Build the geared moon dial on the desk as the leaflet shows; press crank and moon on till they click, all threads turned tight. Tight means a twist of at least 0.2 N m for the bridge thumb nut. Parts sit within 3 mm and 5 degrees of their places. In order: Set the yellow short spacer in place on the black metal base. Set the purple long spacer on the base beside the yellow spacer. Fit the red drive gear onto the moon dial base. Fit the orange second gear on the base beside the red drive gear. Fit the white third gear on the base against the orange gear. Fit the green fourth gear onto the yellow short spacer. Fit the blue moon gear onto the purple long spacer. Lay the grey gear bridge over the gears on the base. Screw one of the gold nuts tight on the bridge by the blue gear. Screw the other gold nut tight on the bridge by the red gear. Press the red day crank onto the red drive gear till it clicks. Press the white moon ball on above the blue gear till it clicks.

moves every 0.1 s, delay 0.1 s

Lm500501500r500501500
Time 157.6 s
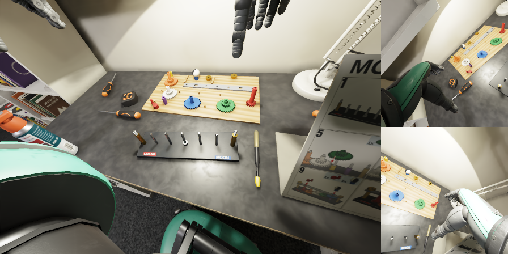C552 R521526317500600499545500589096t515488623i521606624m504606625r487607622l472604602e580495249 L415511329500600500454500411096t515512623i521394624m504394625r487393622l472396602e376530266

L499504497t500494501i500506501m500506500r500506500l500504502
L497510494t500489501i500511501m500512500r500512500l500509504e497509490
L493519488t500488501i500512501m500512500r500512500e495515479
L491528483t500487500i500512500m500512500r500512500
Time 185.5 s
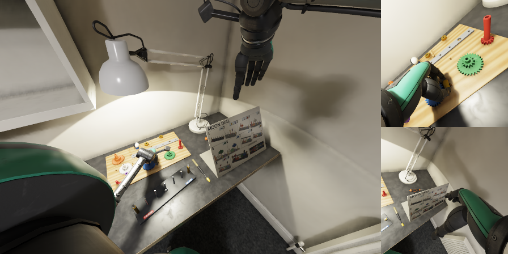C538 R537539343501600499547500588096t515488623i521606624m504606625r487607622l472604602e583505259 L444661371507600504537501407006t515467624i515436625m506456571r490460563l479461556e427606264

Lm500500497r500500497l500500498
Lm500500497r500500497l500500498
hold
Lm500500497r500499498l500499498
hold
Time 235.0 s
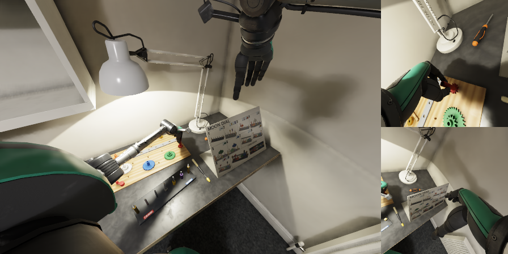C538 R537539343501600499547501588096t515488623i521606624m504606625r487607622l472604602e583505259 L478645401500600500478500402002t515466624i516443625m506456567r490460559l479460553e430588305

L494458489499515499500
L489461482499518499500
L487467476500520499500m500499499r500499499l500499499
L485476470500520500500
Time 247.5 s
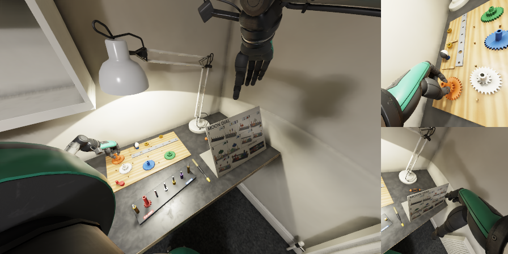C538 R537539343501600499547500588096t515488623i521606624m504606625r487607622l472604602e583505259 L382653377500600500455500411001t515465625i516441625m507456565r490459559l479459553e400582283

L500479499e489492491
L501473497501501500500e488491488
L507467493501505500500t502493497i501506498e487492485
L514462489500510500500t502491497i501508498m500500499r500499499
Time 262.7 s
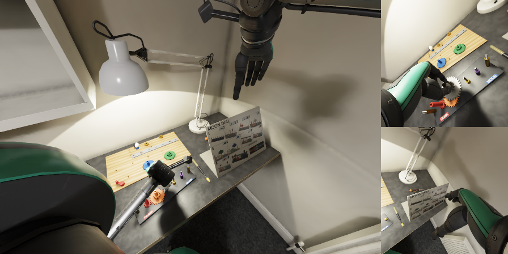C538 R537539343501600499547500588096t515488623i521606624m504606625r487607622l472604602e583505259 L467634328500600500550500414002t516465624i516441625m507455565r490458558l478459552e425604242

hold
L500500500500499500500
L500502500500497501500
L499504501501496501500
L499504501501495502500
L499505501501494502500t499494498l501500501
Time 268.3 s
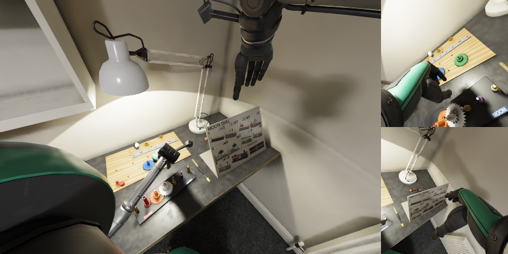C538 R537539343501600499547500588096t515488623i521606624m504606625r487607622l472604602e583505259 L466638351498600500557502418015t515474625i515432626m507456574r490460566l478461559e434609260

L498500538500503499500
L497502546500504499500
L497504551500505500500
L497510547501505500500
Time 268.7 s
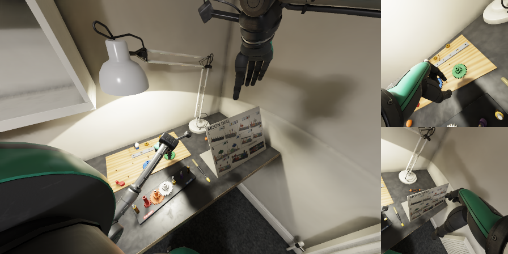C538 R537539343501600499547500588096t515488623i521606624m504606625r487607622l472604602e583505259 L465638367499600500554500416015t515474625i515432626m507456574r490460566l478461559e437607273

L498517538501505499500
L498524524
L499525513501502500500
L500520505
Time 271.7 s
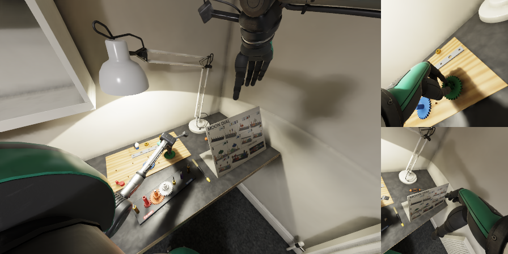C538 R537539343501600499547500588096t515488623i521606624m504606625r487607622l472604602e583505259 L462653385500600499548499412001t515465624i516442626m507456566r490460558l479460553e440604284

L501466493
L503461486500501500500m500499498r500499499l500499499
L506464476500503500500
L509472467500504500500
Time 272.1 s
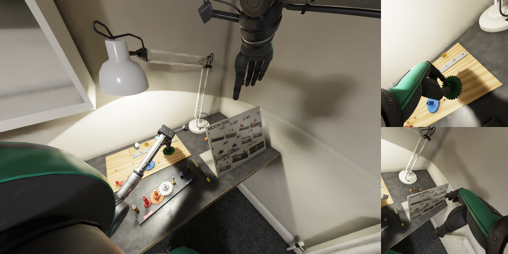C538 R537539343501600499547501588096t515488623i521606624m504606625r487607622l472604602e583505259 L463638381501600500547500412002t515465625i516442626m507455563r490459557l478459551e438604282

L511482457500505500500r499499499
L513490451500506500500
L514496449500506500500
L514499451499505500500e487502467
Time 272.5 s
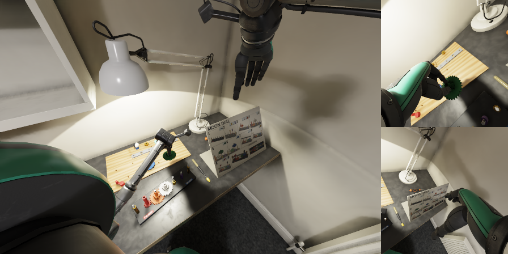C538 R537539343501600499547501588096t515488623i521606624m504606625r487607622l472604602e583505259 L468632363500600501540501408002t515465625i516442626m507455563r490458556l478459551e434607272

L512501457499503500500
L509501464
L508501468
L507500471
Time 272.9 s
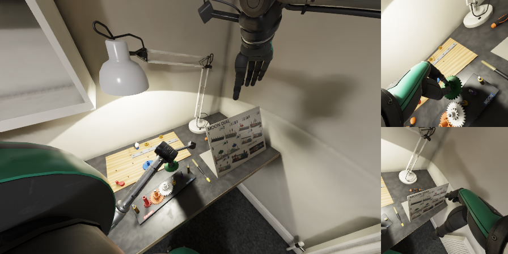C538 R537539343501600499547501588096t515488623i521606624m504606625r487607622l472604602e583505259 L472632346500600501536501407002t515465625i516442626m507455563r490458556l478459551e429607259

L506504475
L505507481
L503508489
L501505495
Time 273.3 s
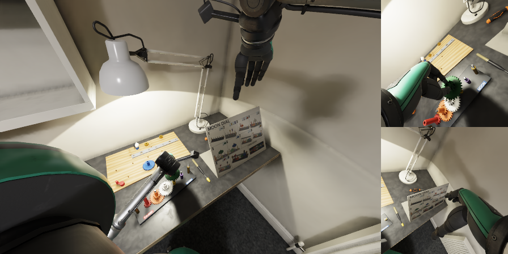C538 R537539343501600499547500588096t515488623i521606624m504606625r487607622l472604602e583505259 L475634337501600500536500407002t515465625i516442626m507455563r490458556l478459551e428607251

L500503499
hold
hold
hold
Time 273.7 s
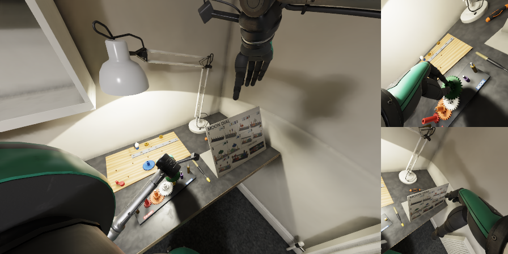C538 R537539343501600499547500588096t515488623i521606624m504606625r487607622l472604602e583505259 L475635336501600500536500407002t515465625i516442626m507455563r490458556l478459551e428607250

hold
L500501500501502500500
L499503500501505500500
L499505500502507500500
L499505500502507499500
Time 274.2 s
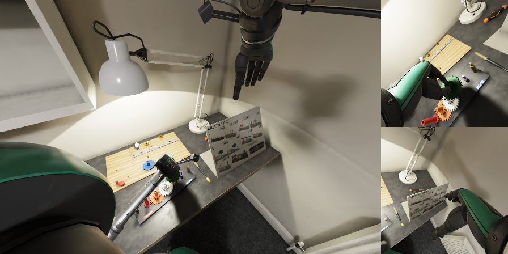C538 R537539343501600499547500588096t515488623i521606624m504606625r487607622l472604602e583505259 L475636336500600501533501406002t515465625i516442626m507455563r490458556l478459551e427606250

L499505500501506499500
L499504500
L500504500
L500504500
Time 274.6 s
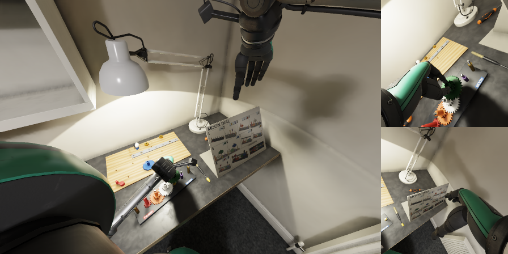C538 R537539343501600499547500588096t515488623i521606624m504606625r487607622l472604602e583505259 L475638337501600502526502403002t515465625i516442626m507455563r490458556l478459551e423605248

L500504500
L500504500
L500503500
hold
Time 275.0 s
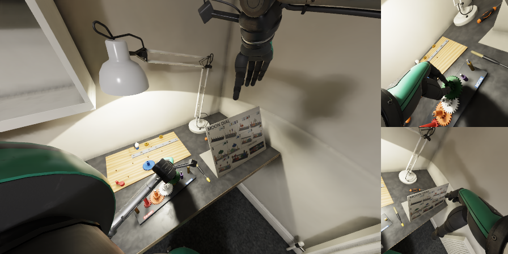C538 R537539343501600499547500588096t515488623i521606624m504606625r487607622l472604602e583505259 L475640337501600502526502403002t515465625i516442626m507455563r490458556l478459551e423605248

hold
hold
L500506499
L500513499
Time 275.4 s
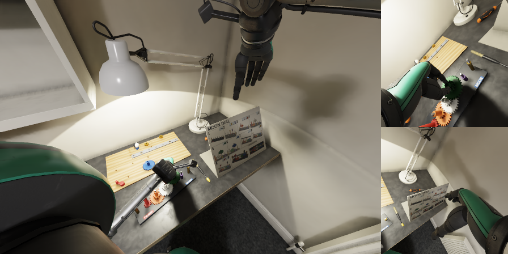C538 R537539343501600499547500588096t515488623i521606624m504606625r487607622l472604602e583505259 L474640337501600502526502403002t515465625i516442626m507455563r490458556l478459551e423605248

L500517500e498499498
L500515500e498499499
L500512500501499500500e499500499
L500510499
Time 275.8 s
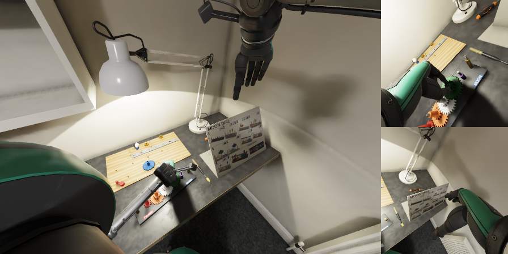C538 R537539343501600499547500588096t515488623i521606624m504606625r487607622l472604602e583505259 L475646337501600502526502403002t515465625i516442626m507455563r490458556l478459551e423605247

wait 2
L500500500
hold
Lt502489497i502511497r500499500
Lt501496499i501504499
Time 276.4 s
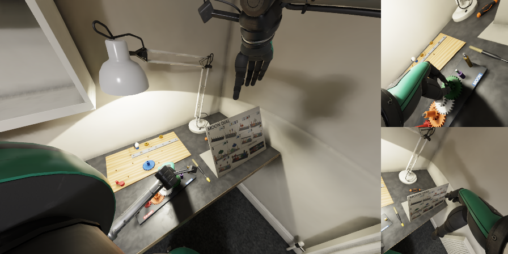C538 R537539343501600499547500588096t515488623i521606624m504606625r487607622l472604602e583505259 L475649337501600503526503404002t515465625i516441626m507455563r490458556l478459551e423604247

L500499500t500501500i500499500r500501500
Lt500501500r500501500
Lt500502500i500498500
Lt500502500
Lt500505499i499495499m500500502r500500501l500501501
Lt500507499i499492499m500499504r500501502l500501504
Lm500500505r500501506l500501503
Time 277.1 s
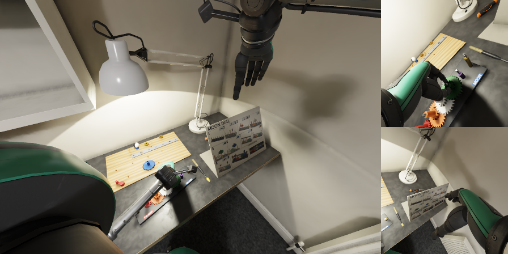C538 R537539343501600499547500588096t515488623i521606624m504606625r487607622l472604602e583505259 L475648337501600503526503404008t515469625i516438626m507455563r490459557l478459551e423604247

Lt500503500i500497500m499502507r500501504l501501506
Lr500500503l501501504
Lm500501504r500500502l501501504
L500499500m500500502r500500502l500500502
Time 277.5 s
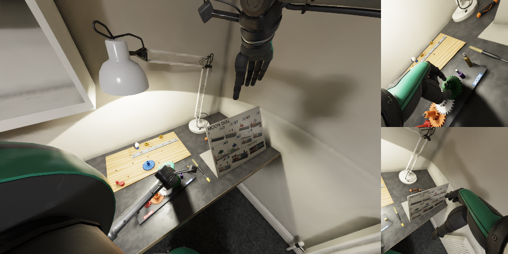C538 R537539343501600499547500588096t515488623i521606624m504606625r487607622l472604602e583505259 L475648337501600503526503404016t515475624i515432625m506456570r490460562l478461557e423604247

L500493500m500500502r500500502
L500486501m500500502r500500502
L497479504r500500502
L492476508500498500500
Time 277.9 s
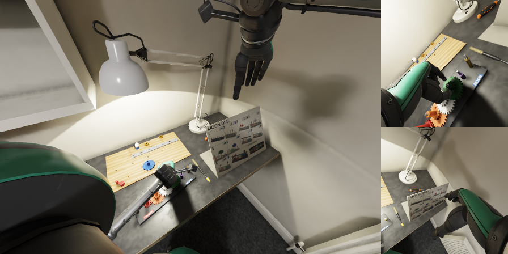C538 R537539343501600499547500588096t515488623i521606624m504606625r487607622l472604602e583505259 L474646337501600503526503404015t515475624i515432625m506457574r490460564l478461559e423605247

L483480516499496500500
L475487524499494500500
L467494532499494500500
L463498535499494500500e493497520
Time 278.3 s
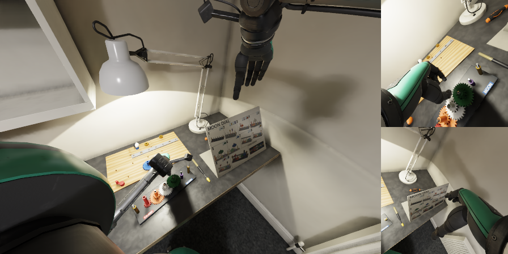C538 R537539343501600499547500588096t515488623i521606624m504606625r487607622l472604602e583505259 L468638343501600503531502405015t515475624i515432625m507457574r490460566l478461559e423605251

L459500534499496501500
L457500530499498501500
L455501526
L455502524500500500500
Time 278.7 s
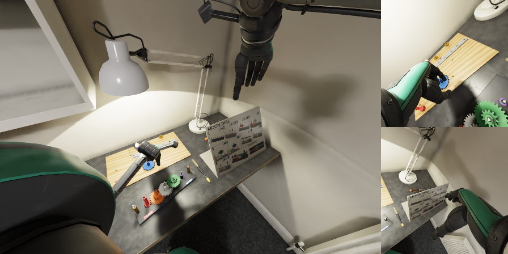C538 R537539343501600499547500588096t515488623i521606624m504606625r487607622l472604602e583505259 L454638355501600501537501407015t515475624i515432625m507457574r490460566l478461559e419603258

L460508520
L468514516
L480520510500500501500
L489521505
